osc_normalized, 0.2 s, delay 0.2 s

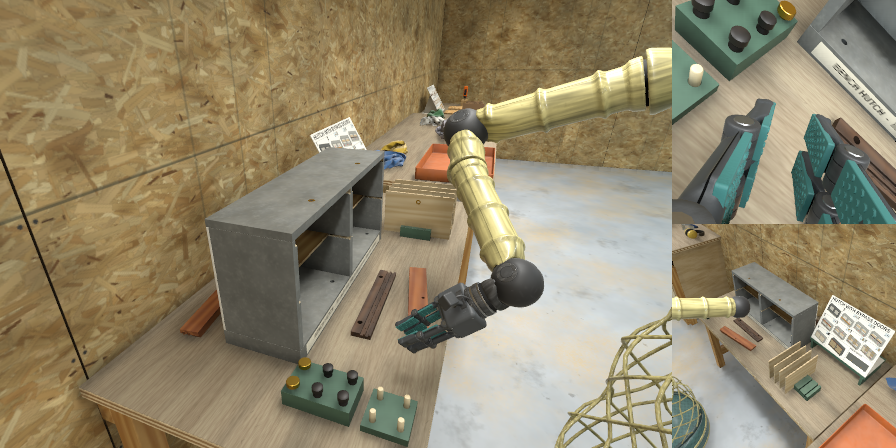R 653 29 101, 76 -3 -65, 18 -95 27, 26. Base. Camera 695 654 632, 16 -90 -42, -99 -17 -1

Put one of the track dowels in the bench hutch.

[-0.048, 0.214, -0.027, 0.131, 0.060, -0.038, 0.54, 0.000, 0.000, 0.000]
